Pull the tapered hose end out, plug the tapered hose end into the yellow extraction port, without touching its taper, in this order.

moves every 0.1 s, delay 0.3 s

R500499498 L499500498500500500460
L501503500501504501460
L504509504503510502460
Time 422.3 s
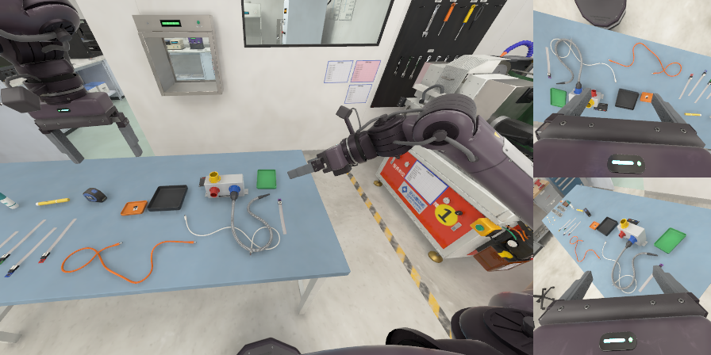C542 R524579346430564532560528575110e621563276 L412559333500600500402500479110e414494256

L507517508505517503460e492503498
L510523512507523505500
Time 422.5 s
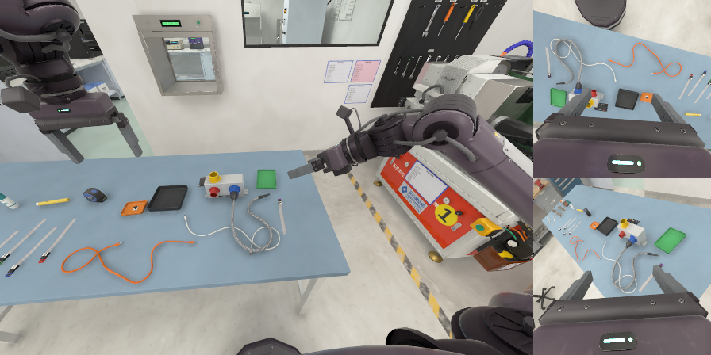C542 R524578346430564532560528575110e621563276 L412559333499600501402500482106e413494256

L512526514509529507500
L514529516510533507500e478517504
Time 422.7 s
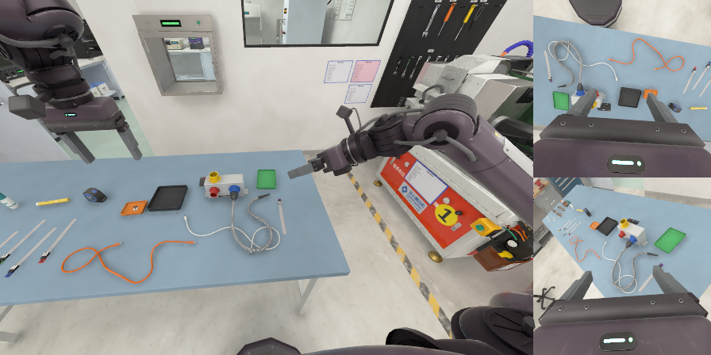C542 R524578346430564532560528575110e621563276 L414563335497600505400498494077e411495255

L515530517510535507500e473524508
L514530518511536508500e474528510
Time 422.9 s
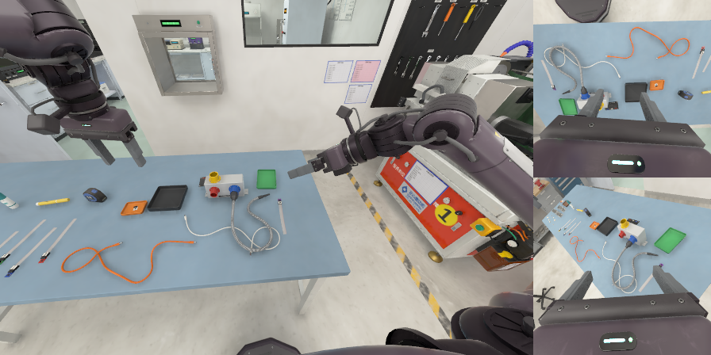C542 R524578346430564532560528575110e621563276 L417569339494599512402492516066e409496254

L515530518511535508500e476529510
L516529517510535507500e479530510
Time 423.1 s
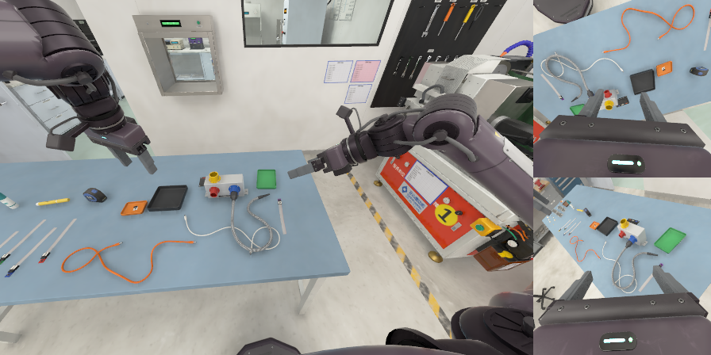C542 R524578346430564532560528575110e621563276 L420576343493598521410485541066e402501256

L517529516510535507500e484525508
L517529516511535507500e490518506
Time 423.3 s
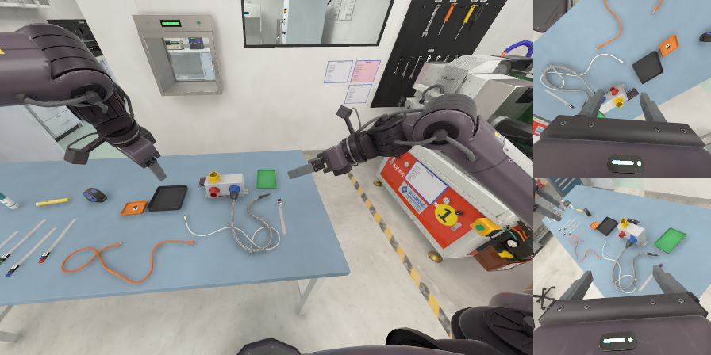C542 R524578346430564532560528575110e621563276 L424583347494595531425475562066e397507258

L518529516511535508500e492518507
L518530516510535508500e491524509
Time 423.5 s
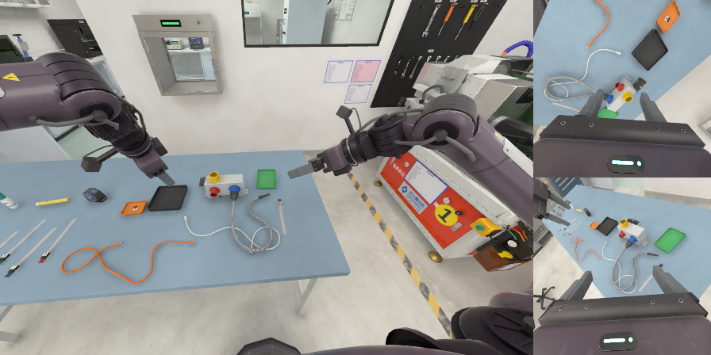C542 R524578346430564532560528575110e622563276 L428590351498592539446466577066e393513259

R499500499 L519530516510536507500e491527510
L518530515510535507500e492527510
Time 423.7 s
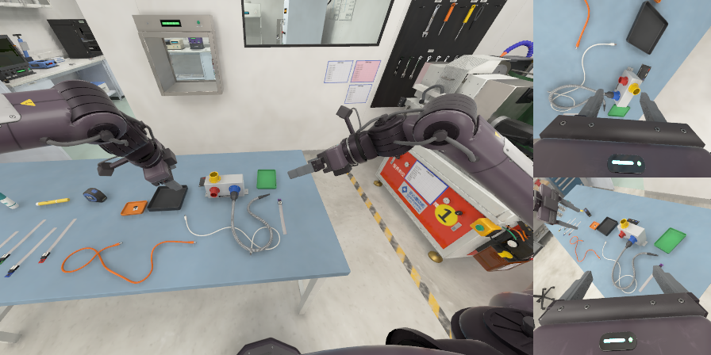C542 R524578346430564532560528575110e622563276 L432596355504589546471457585066e391517260

L518530514511535507500
L519529514511536507500e500527515
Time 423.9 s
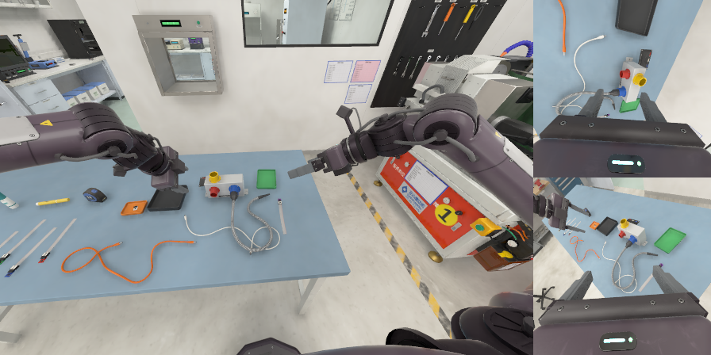C542 R524578346430564532560528575110e621563276 L436603359513586550498450586066e389522263

L520529513510536508500
L520529513510535508500
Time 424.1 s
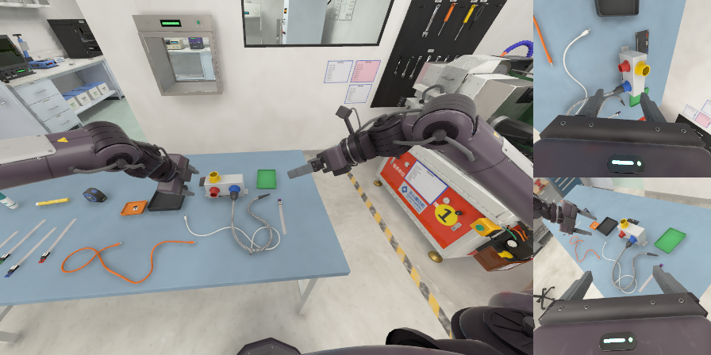C542 R524579346430564532560528575110e621563276 L441610363522582552523443579066e388528265

L521529513510534507500e512523521
L521530512509532506500e515526523
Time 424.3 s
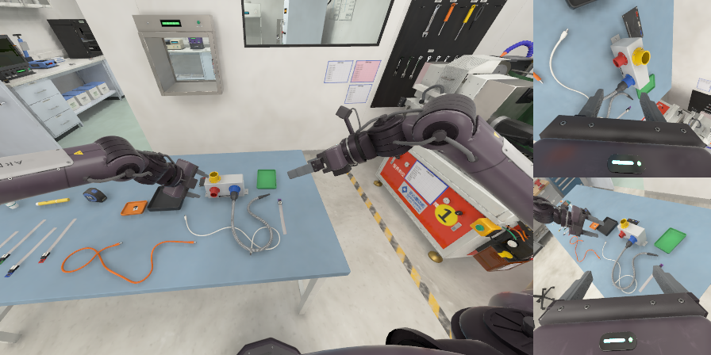C542 R524579346430564532560528575110e622563276 L445616366531580551547440565066e389533268

L520530512508528506500e519525524
L520529512507523505500e523525524
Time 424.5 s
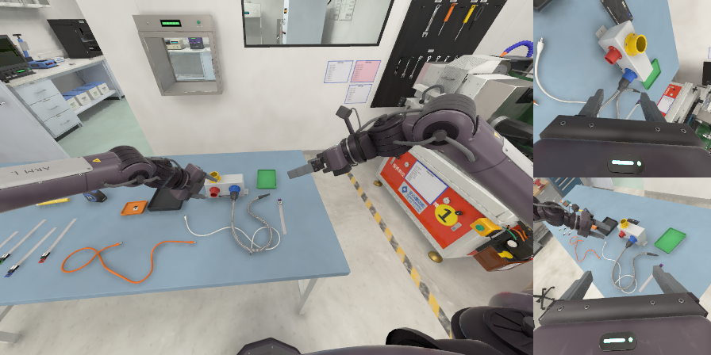C542 R524578346430564532560528575110e621563276 L450623369540578548565439545066e391537273

L519528511505517503500
L517526511504512502500
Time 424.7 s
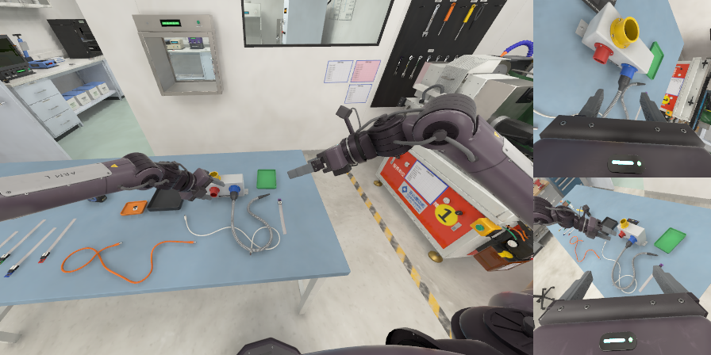C542 R524579346430564532560528575110e622563276 L454630372546578543576440526066e395543277

L516523510503507502500
L514521509
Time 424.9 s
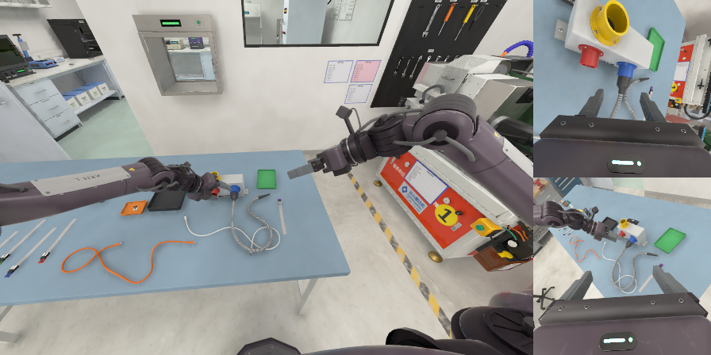C542 R524578346430564532560528575110e621563276 L459636375550577539580442513066e400547282

L512517508
L510514506
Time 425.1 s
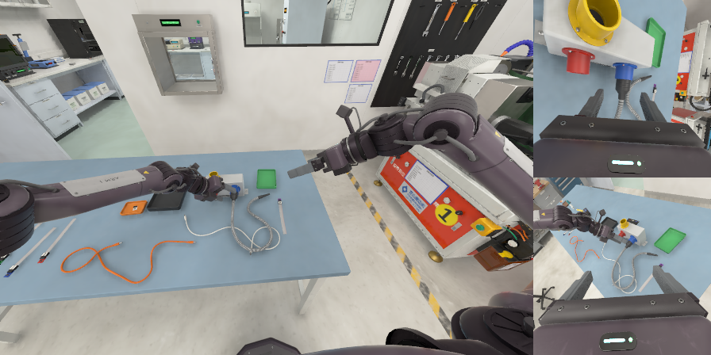C542 R524578346430564532560528575110e621563276 L463642377551577538582443506066e405551285

L507511504
L504508502
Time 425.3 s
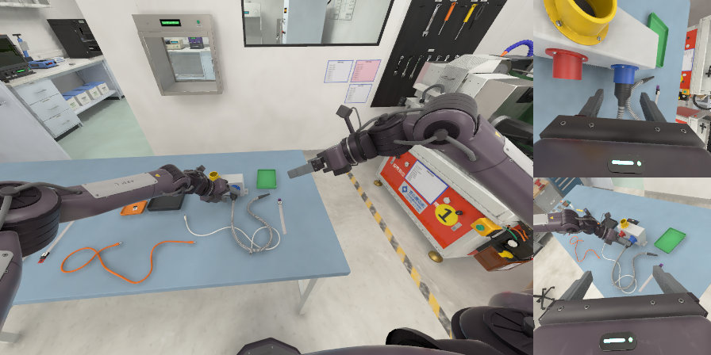C542 R524578346430564532560528575110e621563276 L466646380551577538582443506066e409555287

L502503501
hold
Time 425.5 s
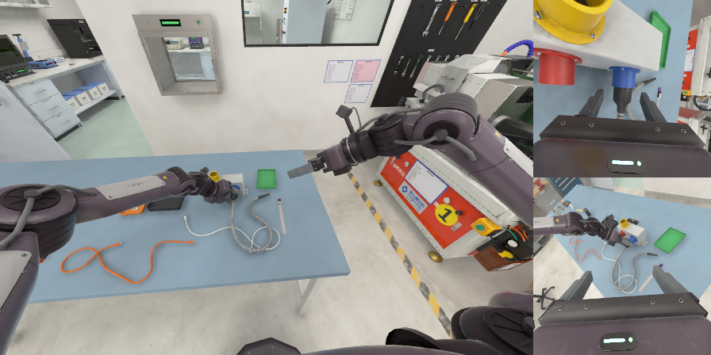C542 R524578346430564532560528575110e621563276 L467649381551577538582443506066e412557289

hold
hold
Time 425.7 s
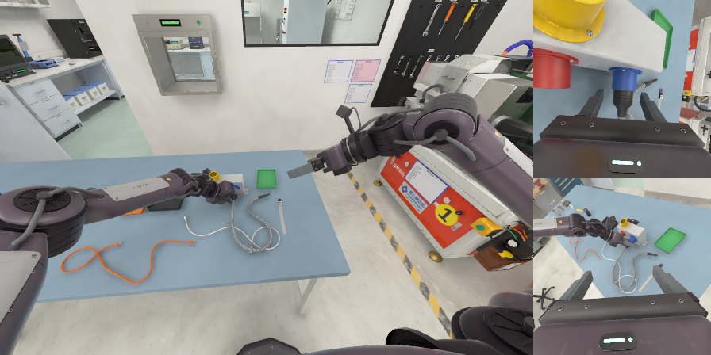C542 R524578346430564532560528575110e621563276 L468650382551577538582443506066e413558289

L499499499
L499499499500500500460
L500499498500500500460
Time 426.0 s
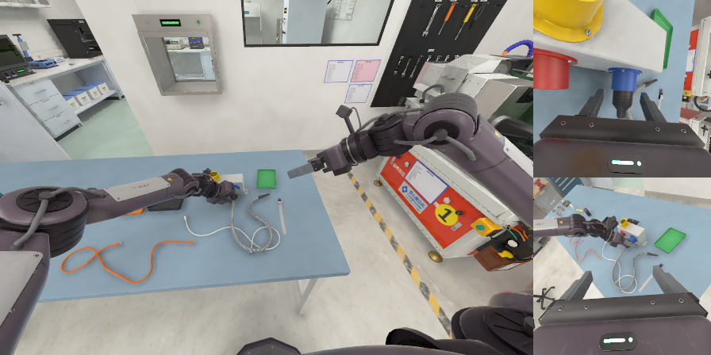C542 R524578346430564532560528575110e621563276 L468650382551577538582443506066e413558289

L499499498500500500460
hold
L499499499500500499460
L500499499500500499464
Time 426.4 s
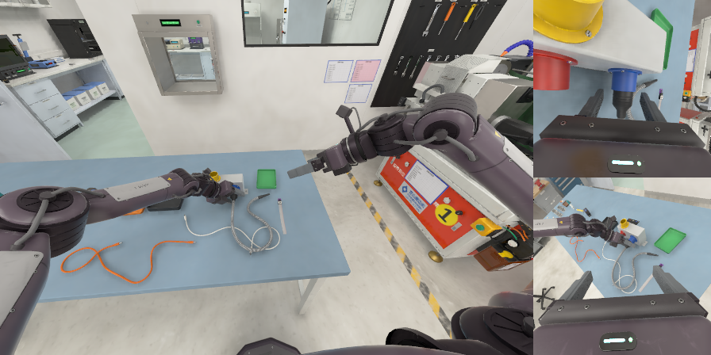C542 R524578346430564532560528575110e621563276 L468650382551577538582443506058e413558289

L499500499500500500500
hold
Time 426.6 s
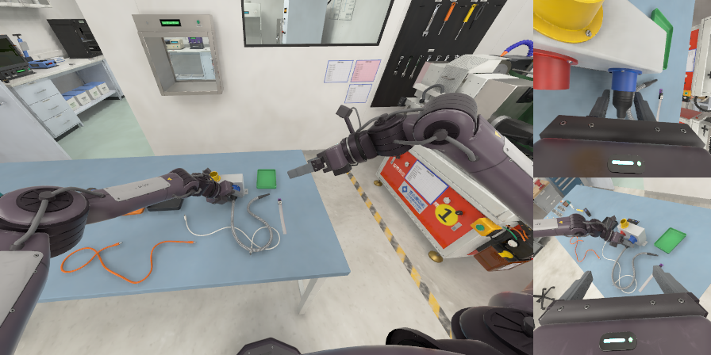C542 R524578346430564532560528575110e621563276 L468650382551577538582443506031e413559289

L499500498
L500500496
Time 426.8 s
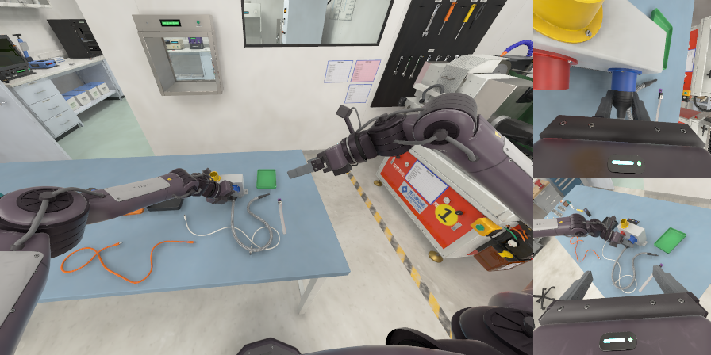C542 R524578346430564532560528575110e621563276 L468650382551577538582443506031e413559289

L500499493
L500499490
L501499486
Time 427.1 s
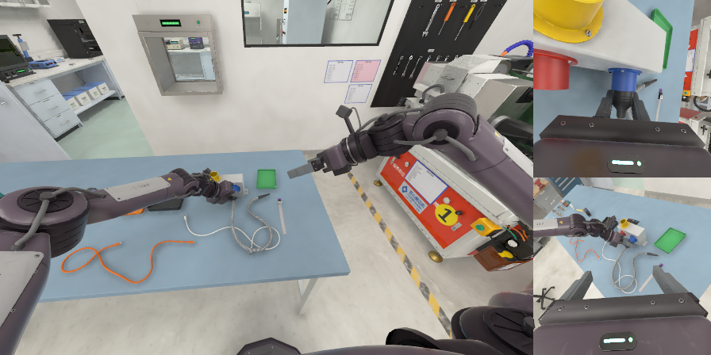C542 R524578346430564532560528575110e621563276 L468650382551577538582443506030e413559289

L501499482
L500498485
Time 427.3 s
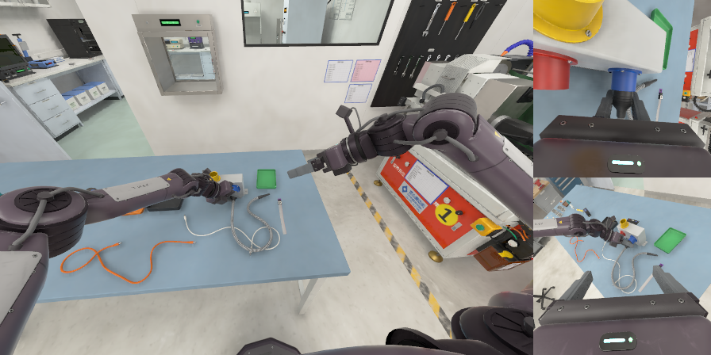C542 R524578346430564532560528575110e621563275 L468650381551577538582443506030e412558288

L500499489
L500500491
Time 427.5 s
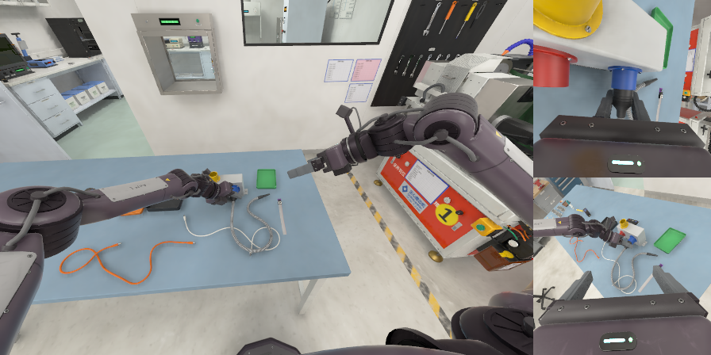C542 R524578346430564532560528575110e621563275 L469650378551577538582443507030e409557287

L501500492
L501499492
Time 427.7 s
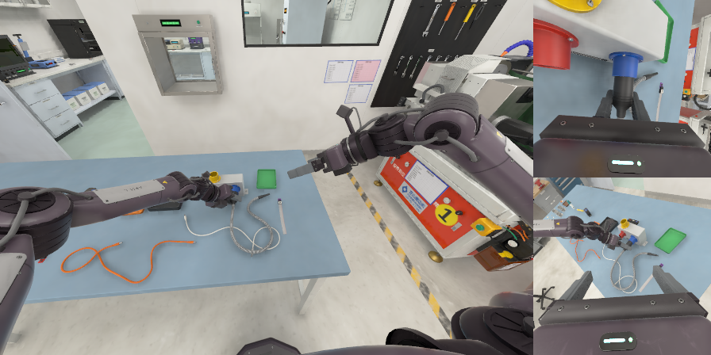C542 R524578346430564532560528575110e621563276 L469650376551577538582443506030e408557287

hold
hold
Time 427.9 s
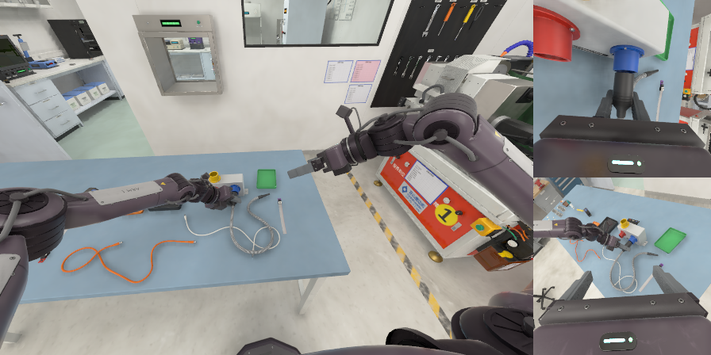C542 R524578346430564532560528575110e621563276 L469650374551577538582443506030e407556286

L499499498
hold
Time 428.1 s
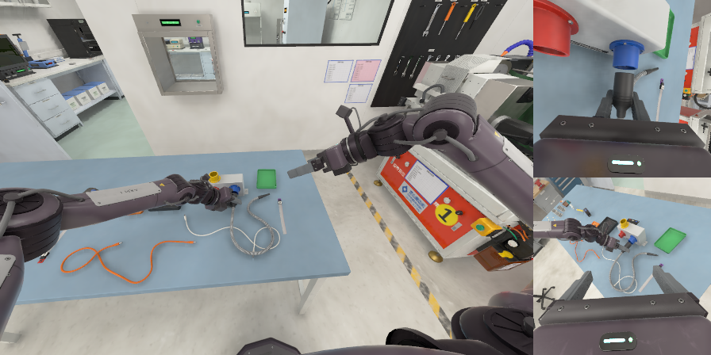C542 R524578346430564532560528575110e621563276 L469650372551577538582443506030e406556286

hold
hold
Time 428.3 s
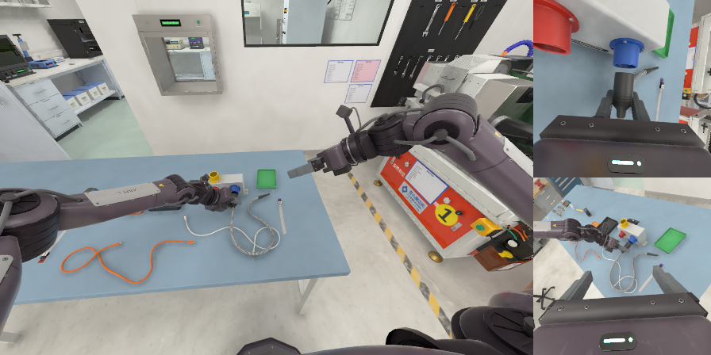C542 R524578346430564532560528575110e621563276 L469650373551577538582443506030e406556286

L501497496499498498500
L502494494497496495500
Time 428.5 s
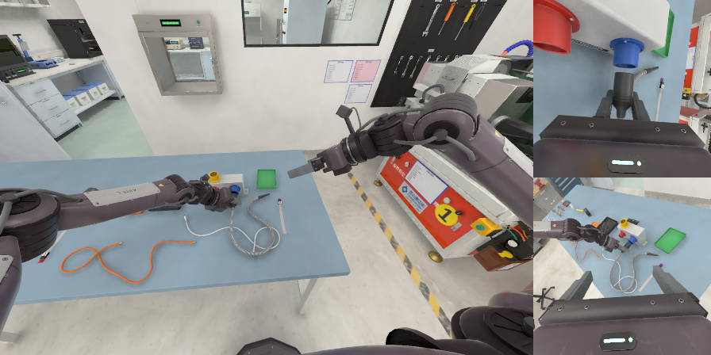C542 R524578346430564532560528575110e621563276 L469650372551577538582443506030e406556286

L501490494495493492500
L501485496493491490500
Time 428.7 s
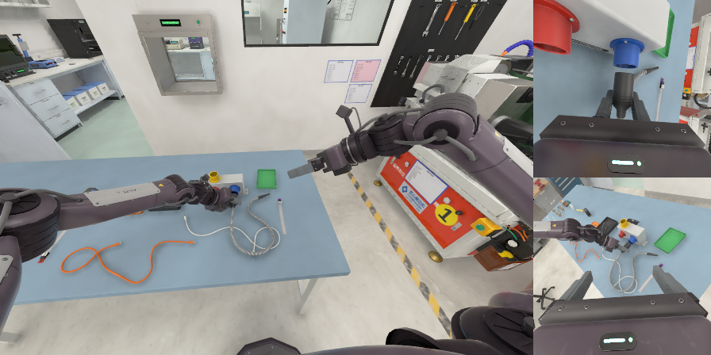C542 R524578346430564532560528575110e621563276 L469650372551577538581442507030e405556285

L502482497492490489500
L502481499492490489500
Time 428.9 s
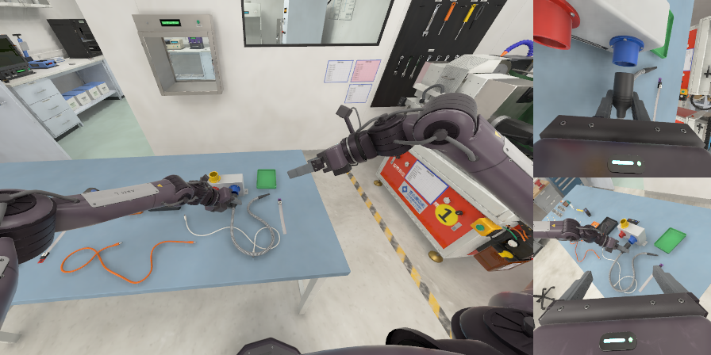C542 R524578346430564532560528575110e621563276 L470648371553576538578439512031e403556284

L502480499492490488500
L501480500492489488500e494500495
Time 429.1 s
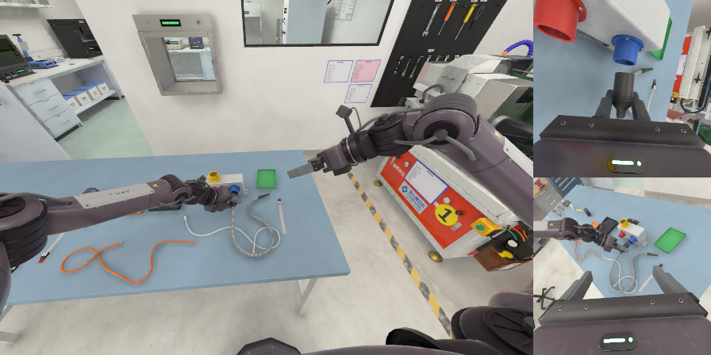C542 R524578346430564532560528575110e621563276 L470645371556574538572434522031e401556283

L500480500492489488500
L500479501492489488500
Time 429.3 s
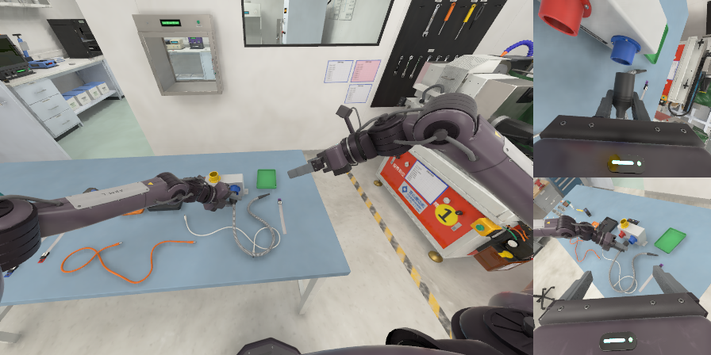C542 R524578346430564532560528575110e621563276 L471641371560571538564430531031e399557281

L499480501492489488500
L499480502492489488500
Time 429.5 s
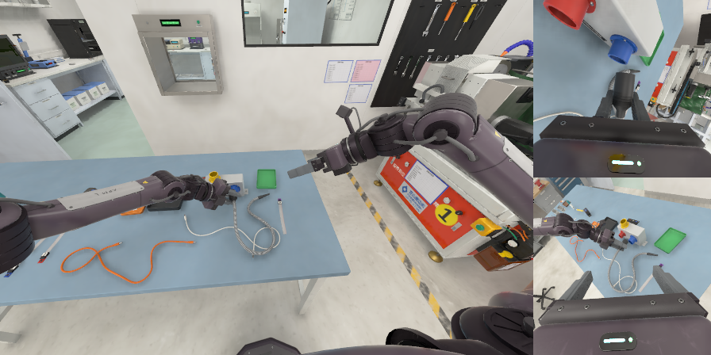C542 R524578346430564532560528575110e621563276 L471637371563568539554427541031e397557280

L497480504492489488500
L496480505492489488500
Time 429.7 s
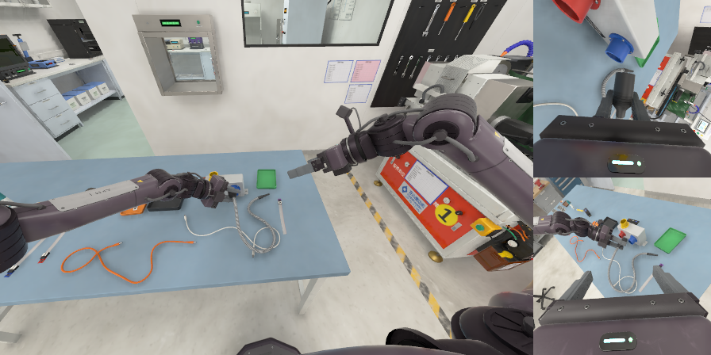C542 R524578346430564532560528575110e621563276 L471632372565564540543425550031e395557278

L494482506491489488500
L494483507491489488500
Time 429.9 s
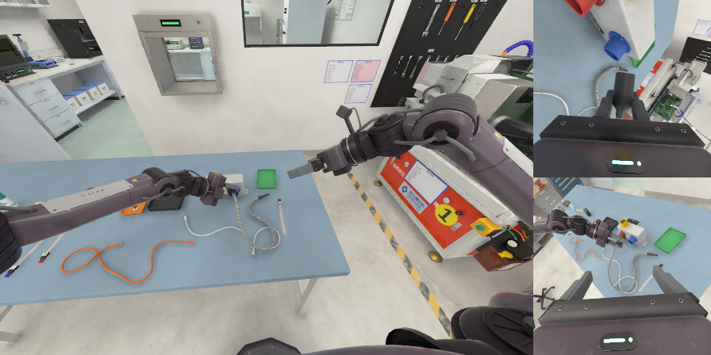C542 R524578346430564532560528575110e621563276 L471628372568561542531425558031e394558277

L492484510492489488500
L490487511492489488500
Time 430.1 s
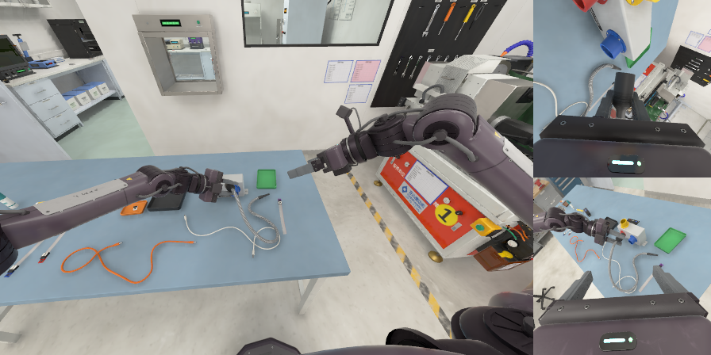C542 R524578346430564532560528575110e621563276 L470624374569557544519427566031e392559275

L489489512492489488500
L489490513492489488500
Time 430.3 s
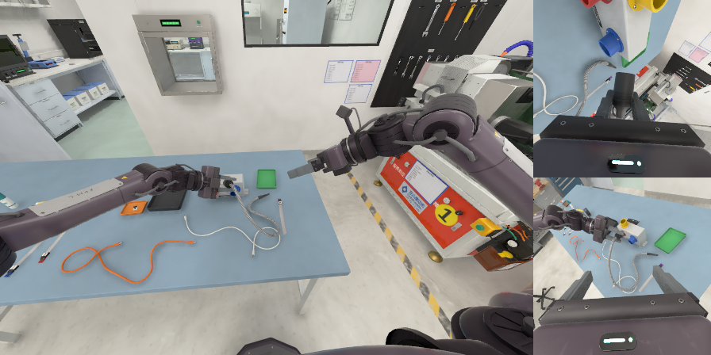C542 R524578346430564532560528575110e621563276 L468620376571554546507431572031e392561275

L488492513492489488500
R500499498 L488494513492489488500
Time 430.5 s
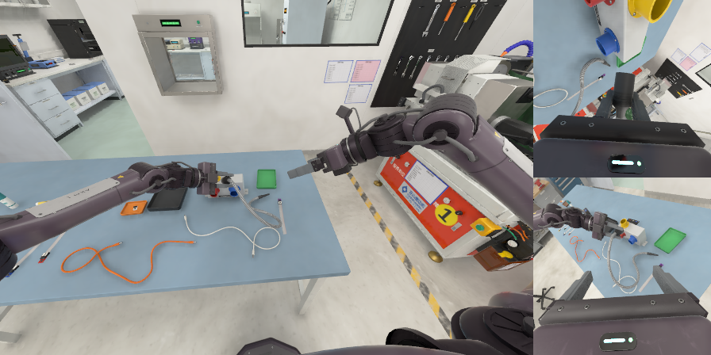C542 R524578346430564532560528575110e621563276 L466618379571551548494436576031e392563274

L488495514492489489500
L487495514492489489500
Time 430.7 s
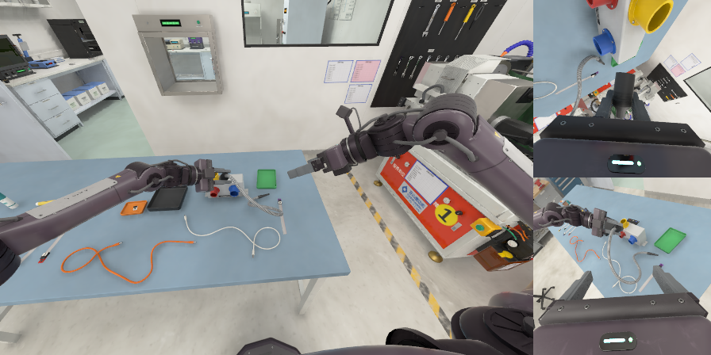C542 R524578346430564532560528575110e621563276 L464616382572547551482442579031e392564274

L486495514492489488500
L486497514492489488500
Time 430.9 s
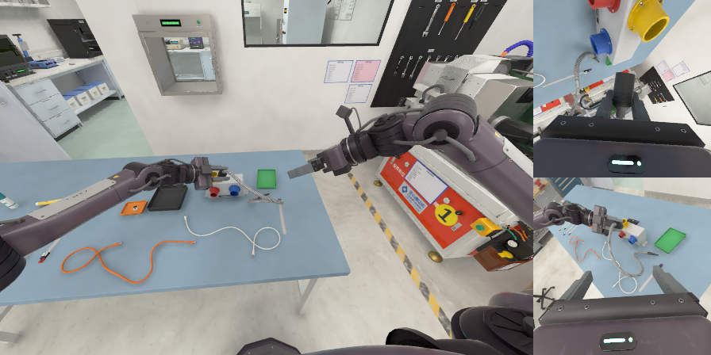C542 R524578346430564532560528575110e621563276 L461615386571544554470449581031e393566274

L487497514492489488500
L486497514492488488500
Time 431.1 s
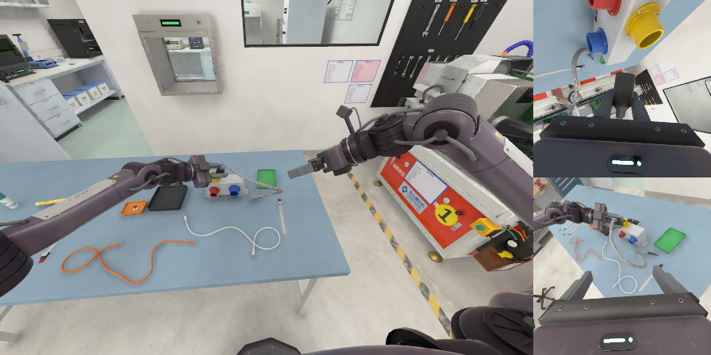C542 R524578346430564532560528575110e621563276 L458614389570542557459458581031e393568274

L485498514492488488500
L486500513492489489500
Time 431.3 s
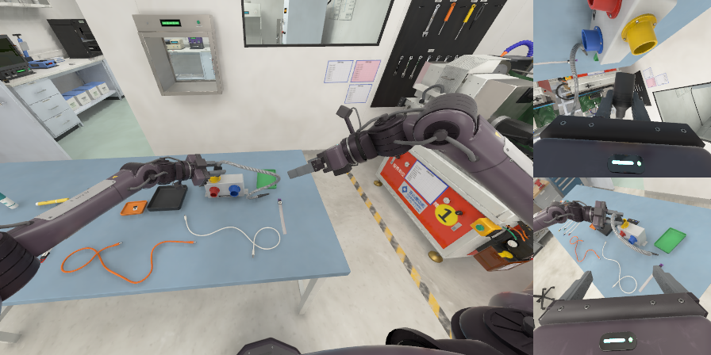C542 R524578346430564532560528575110e621563276 L455613393569539561449467579031e395570275

L487502511493490490500
L489505508494491491500
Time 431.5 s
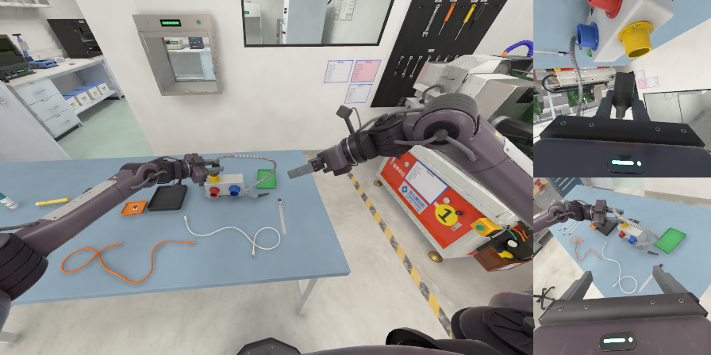C542 R524578346430564532560528575110e621563276 L452613396567537564439478576031e396572275

L493505505495493492500
L496504502497495494500
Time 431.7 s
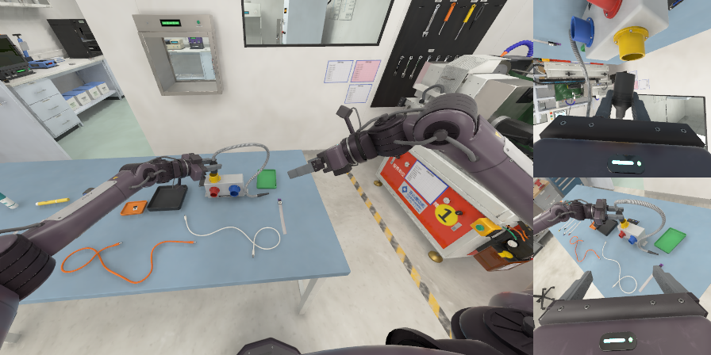C542 R524578346430564532560528575110e622563276 L449613400565536568432488572031e397574276

hold
L498499498499499500500
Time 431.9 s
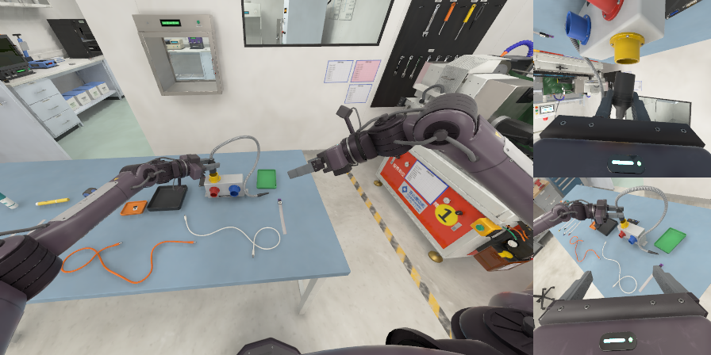C542 R524578346430564532560528575110e621563276 L447615402563534570427496568031e398575276

hold
L500499498500500500500
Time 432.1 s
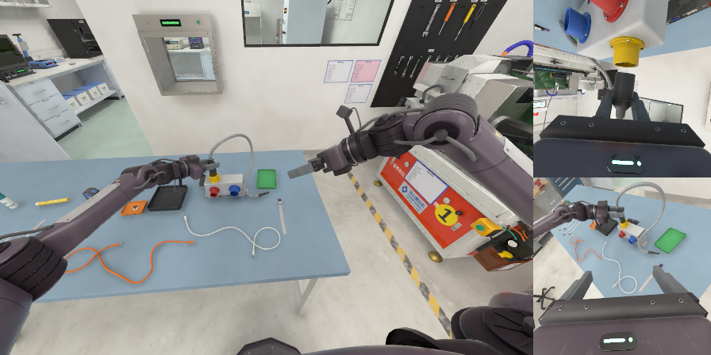C542 R524578346430564532560528575110e621563276 L447616402562534571424500566031e399576276

hold
L500499499
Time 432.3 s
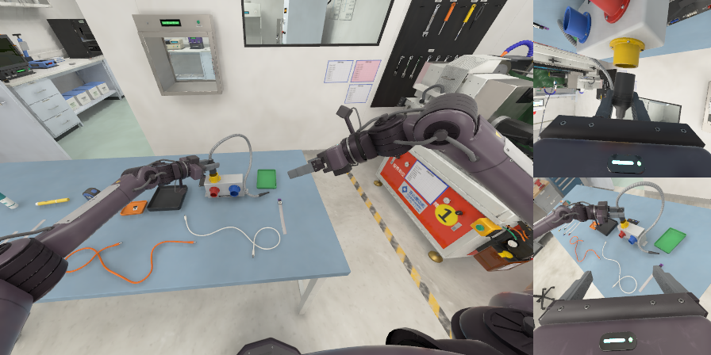C542 R524578346430564532560528575110e621563276 L446616402561534571424500565031e398576276

hold
hold
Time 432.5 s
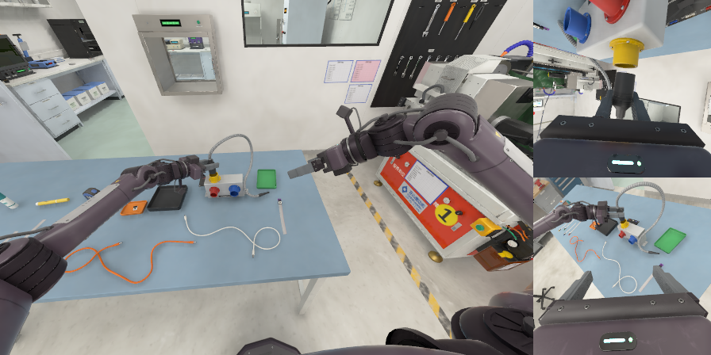C542 R524578346430564532560528575110e621563276 L446616402561534571424500565031e398576276

hold
hold
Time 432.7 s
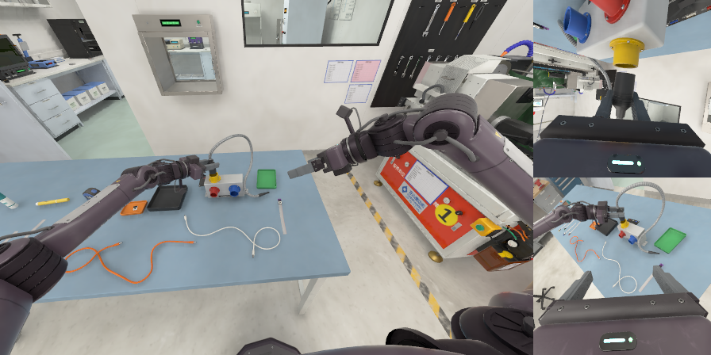C542 R524578346430564532560528575110e621563276 L446616402561534571424500565031e399576276

L499502497501500499500
L499504497501500497500
L499506497
L499506498
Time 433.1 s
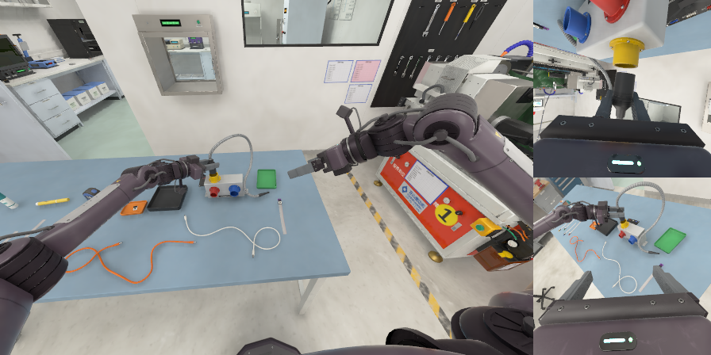C542 R524578346430564532560528575110e621563276 L446616402561534571424500565031e398577276

L500506498
L501507498
